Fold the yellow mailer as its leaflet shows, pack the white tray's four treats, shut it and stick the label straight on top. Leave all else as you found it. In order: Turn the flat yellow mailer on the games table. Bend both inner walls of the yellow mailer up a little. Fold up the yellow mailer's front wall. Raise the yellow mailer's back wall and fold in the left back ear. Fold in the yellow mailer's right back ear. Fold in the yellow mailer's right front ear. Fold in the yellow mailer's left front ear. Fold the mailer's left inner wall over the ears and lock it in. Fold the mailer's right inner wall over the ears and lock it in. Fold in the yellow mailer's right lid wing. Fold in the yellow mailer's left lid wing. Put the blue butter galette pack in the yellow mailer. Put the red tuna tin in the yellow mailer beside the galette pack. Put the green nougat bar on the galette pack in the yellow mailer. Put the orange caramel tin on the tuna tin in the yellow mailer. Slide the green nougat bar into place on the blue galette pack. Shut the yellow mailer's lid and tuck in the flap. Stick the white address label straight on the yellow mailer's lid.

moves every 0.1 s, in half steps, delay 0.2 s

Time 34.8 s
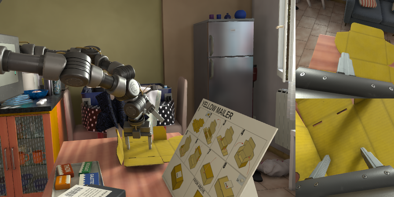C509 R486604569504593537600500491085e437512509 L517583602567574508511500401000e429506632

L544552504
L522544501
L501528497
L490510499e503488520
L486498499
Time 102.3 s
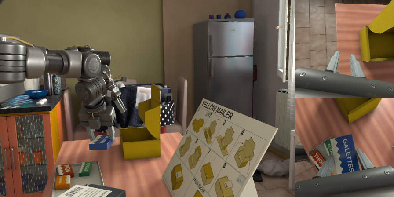C509 R461574511512590542596500473061e416503431 L467572619546588495489500401030e412500678

R543500610500560500500
R544500611500562500500
R541504613500566500500
R540506612500568500500
R538508613499562498500
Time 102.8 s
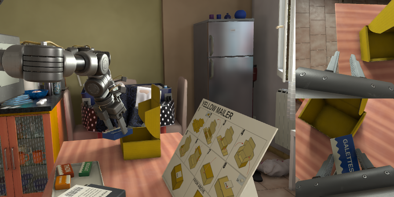C509 R471575540532590530568501426061e432505457 L467572619546588495489500401030e412500678

R537510611499550498500
R536512609500538500500e519500647
R533514604500528500500e507500639
R529510586500518500500e499500613
R521508565500512500500e494504583
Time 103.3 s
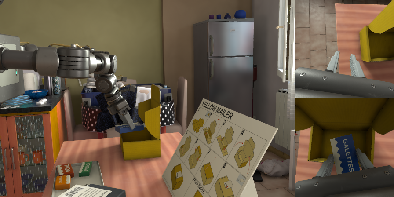C509 R480578568540590516536500407061e440505495 L467572620546588495489500401030e412500678

R511504530500508500500e496500540
hold
hold
hold
hold
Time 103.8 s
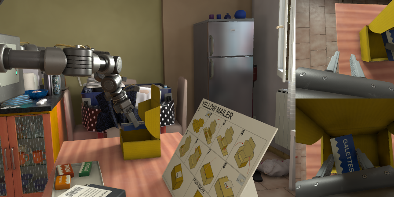C509 R482578574541590514532500405061e439506506 L467572619546588495489500401030e412500678

hold
R501514502
R505532501
R507556500
R512570500
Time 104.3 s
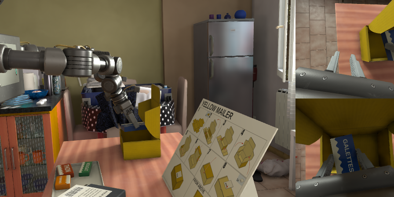C509 R483583575541590514532500405061e438507507 L467572620546588495489500401030e412500678

R513578502
R513572502501498497500
R505550501
R502530499
R498512501500500500500
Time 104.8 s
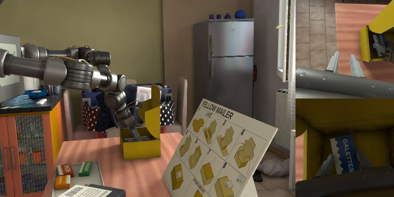C509 R486599575541590514533500406061e436519509 L467572620546588495489500401030e412500678

R500506500500500500514
hold
hold
hold
hold
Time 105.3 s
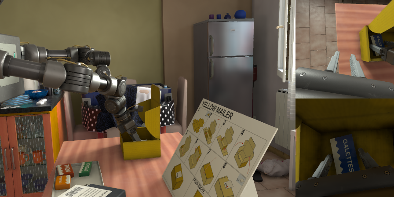C509 R486601575542590515533500406075e436520510 L467572619546588495489500401030e412500678

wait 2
R492474498500494500500e507480489
R484446496500486500500e513462471
R474412483500476500500e518442445
R467400464500466500500e517436420
R466406432500446500500e511438372
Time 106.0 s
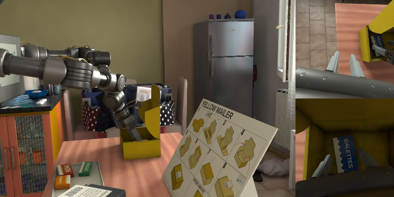C509 R482588573540590519544500410075e438513504 L467572620546588494489500401030e412500678

R466436401499428503484e496456343
R468462381499422503500e480470336
R463476377501424502500e467476345
R446488383501430502500
R427494392500432500500
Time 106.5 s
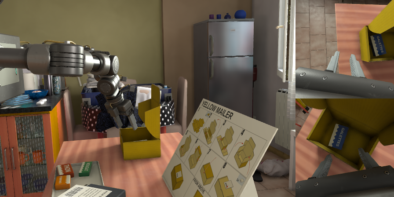C509 R474576549524590537584500446061e436502468 L467572619546588495489500401030e412500678

R409500408500438500500
R395506416500442500500
R391510424501450502500
R389512425499454503500
R390512426499458503500e446498430
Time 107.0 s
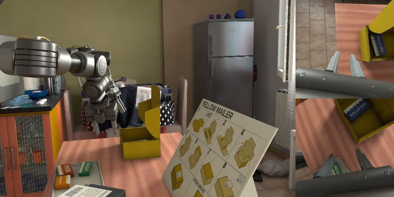C509 R451576526502590544600499496059e424501440 L467572619546588495489500401030e412501678

R391516428500460500500e446496434
R398538433500464500500
R412562444501470502500
R442572463499476503500
R472564482498482501500
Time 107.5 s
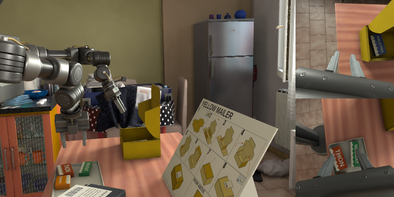C509 R424586507487590542595500530059e410504425 L467572619546588495489500401030e412500678

R492538495
R498514501
R501500502500500500500
hold
hold
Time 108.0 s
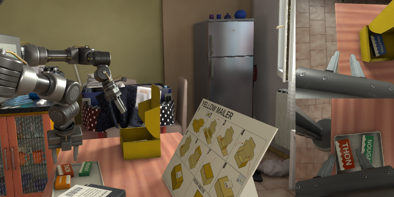C509 R422592506484590541593500536059e409509425 L467572620546588495489500401030e412500678

R498508501500500500503
R498516501
R496528500
R496534500500502500500
R497532499
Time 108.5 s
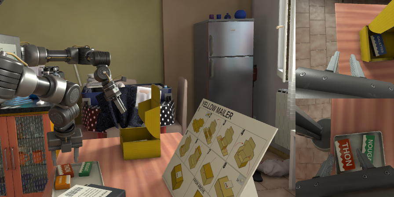C509 R422595506484590541593500536062e410510425 L467572620546588495489500401030e412500678

R500522500
R500512500
R500504500500500500495
hold
hold
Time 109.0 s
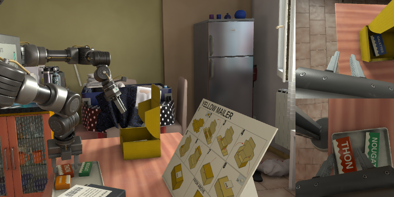C509 R421600506484590541593500536062e409513426 L467572619546588495489500401030e412500678

R500500500500500500495
hold
R500500500500500500495
hold
R500500500500500500495
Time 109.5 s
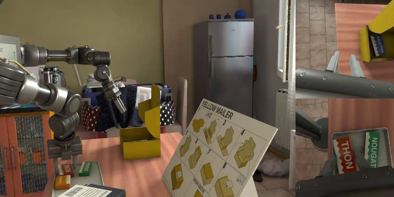C509 R422600506484590541593500536050e409513426 L467572619546588495489500401030e412500678

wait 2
R498496501
R498482501500496500500
R500462500500494500500
R503436501e499460491
R501418502500502500500e499450491
R511412507500516500500e495448489
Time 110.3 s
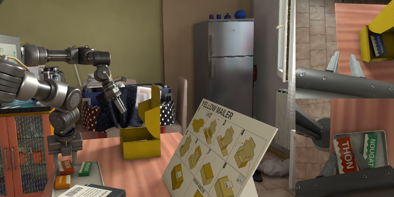C509 R422591506483590541593500538050e410509425 L467572619546588495489500401030e412500678

R524420516500532500500
R544436527500540500500
R560454536500544500500
R571476544500546500500
R577490547502548499500
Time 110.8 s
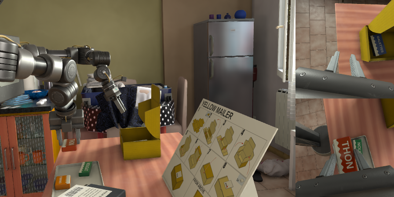C509 R431575512496590543600500508050e411500425 L467572619546588495489500401030e412500678

R577498547502552499500
R576498545500554500500
R576498545500558500500e544494553
R576500545499560498500 Le501492502
R576500548499564498500
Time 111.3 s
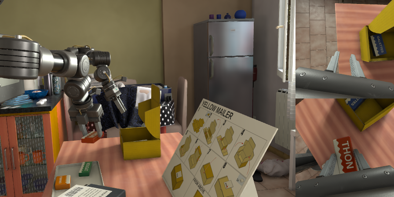C509 R449574523514590541594501466050e421500437 L467572619546588495489500401030e412501678

R574500549500566500500
R573504551500570500500
R572504552499568498500
R568506557499556498500
R562508560499542498500
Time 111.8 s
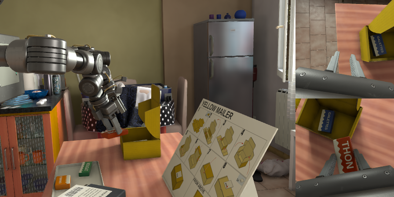C509 R470575537536590524555500417050e434500459 L467572619546588495489500401030e412499678

R560512564500532500500
R557514564502524499500
R547514554502516499500
R534510538499512498500
R517504520
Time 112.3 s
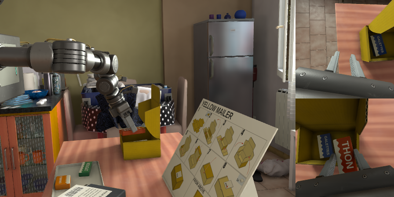C509 R484578552541590515534501406050e439502483 L467572620546588495489500401030e412499678

hold
hold
hold
hold
hold
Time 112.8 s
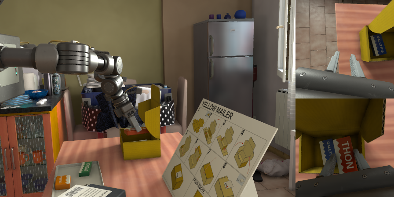C509 R485578554542590514532500405050e440502487 L467572619546588495489500401030e412499678

R503514501e500502500
R505532501
R508556502
R510570501
R513576502
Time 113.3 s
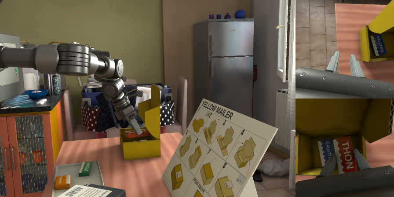C509 R487587554541590514532500405050e439506488 L467572619546588495489500401030e412499678

R513574502
R507552500
R503526501
R500512500
R498506501500498500512
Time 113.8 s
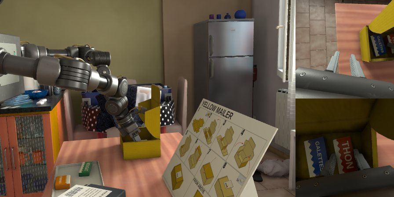C509 R489600555541590514532500405050e438516491 L467572619546588495489500401030e412499678

R500502500e502494499
R499502498500500500500
hold
hold
hold
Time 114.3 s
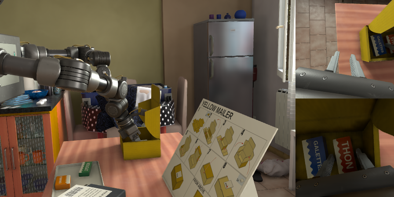C509 R489601555541590514533500406062e438516491 L467572619546588495489500401030e412499678

hold
R495476499500492500500
R485448498500482500500
R473414491500464500500
R463398481500446500500e500426418
R450404456500430500500e488426392
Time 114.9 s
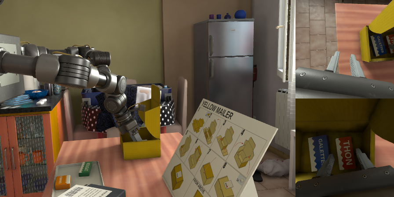C509 R485589553538590521549500413062e439510485 L467572620546588494489500401030e412499678

R438426432501420502483e475440377
R424456417501420502500
R416480411501426502500
R408500413501434502500
R404508418498442501500
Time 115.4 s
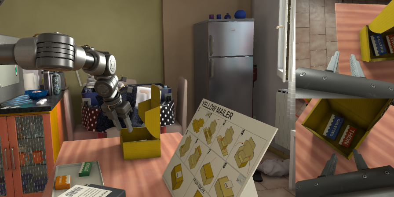C509 R467575535517590541592500461045e432497455 L467572619546588495489500401030e412500678

R401514422498452501500
R404520423501460502500e444502419
R410542426501466502500
R425564438501472502500
R451572462498478501500
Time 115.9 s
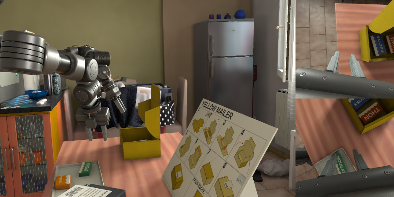C509 R446580517502590544600500495045e418498433 L467572620546588495489500401030e412499678

R477564481498486501500
R495538496500492500500
hold
R498500501500500500500
hold
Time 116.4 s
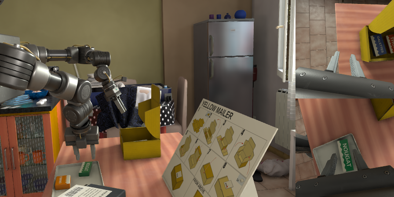C509 R439593512497590544600500507045e415505430 L468572620546588495489500401030e412499678

hold
R500510500
R500520500
R497534499
R499540498
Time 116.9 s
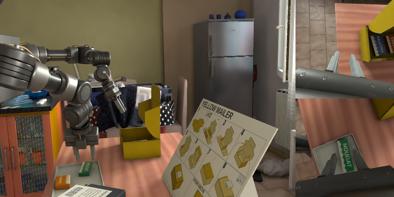C509 R439595512497590544600500507045e415507431 L467572620546588495489500401030e412499678

R499538498
R500528500
R500516500
R498506501500500500495
hold
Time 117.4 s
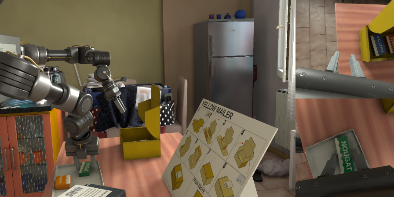C509 R439602511497590544600500507045e416512432 L467572619546588495489500401030e412499678

hold
R500498500500500500495
hold
R500500500500500500495
R500500500
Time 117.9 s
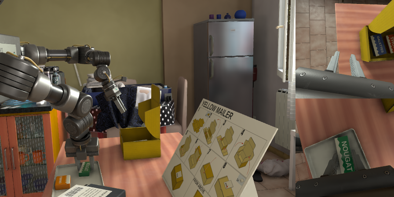C509 R439602512497590544600500507035e416512432 L467572619546588495489500401030e412499678

hold
R500496500
R500478500500494500500e505478501
R500454500500492500500
R502424503500496500500
R506406506500506500500
R523404519500520500500
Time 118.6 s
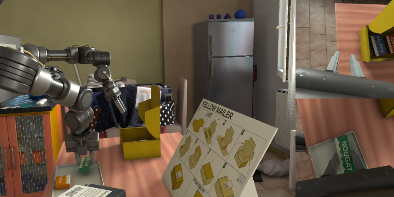C509 R439594512495590544599500510035e416506431 L468572619546588495489500401030e412499678

R543418532500532500500
R565444549500540500500
R579472560500544500500e545482555
R583490567500548500500
R584496569500554500500
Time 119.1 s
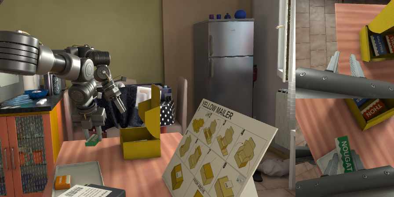C509 R453576523509590543598500478035e421497437 L467572619546588495489500401030e412499678

R578500574500558500500
R572502580501562497500
R563506588499566498500
R552510593500568500500e546504629
R541510599500566500500
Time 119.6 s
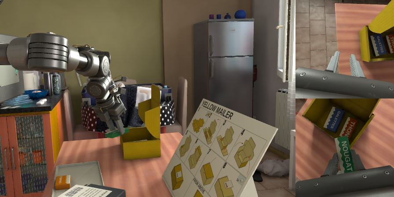C509 R472577543529590532572501431035e434498460 L467572619546588495489500401030e412499678

R535510600499560498500
R532512602499546498500
R530512599499532498500
R525510580499522498500
R517508560500516500500
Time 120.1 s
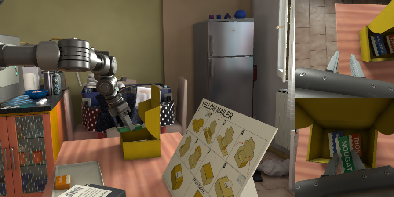C509 R480579566540590517540500408035e440501497 L467572620546588495489500401030e412500678

R509504530e495498543
hold
hold
hold
R500500500
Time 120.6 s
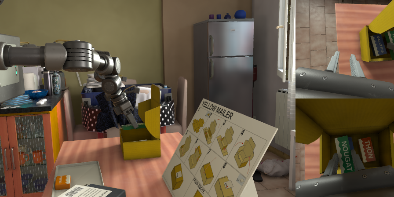C509 R482580574541590514533500406035e439501508 L467572619546588495489500401030e412499678

hold
R497510499
R493528497
R495552496
R502574496
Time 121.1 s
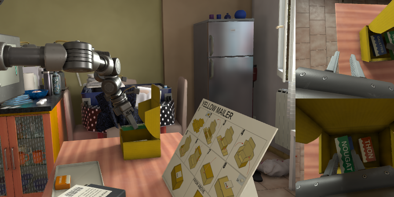C509 R481584574541590514533500406035e439503507 L467572620546588495489500401030e412499678

R503574498
R503548501
R500520500
R500508500
R499504498500500500511
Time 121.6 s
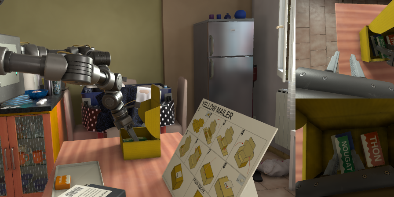C509 R482597574541590514533500406035e438512508 L467572620546588495489500401030e412499678

R500502500
hold
R498500501
hold
hold
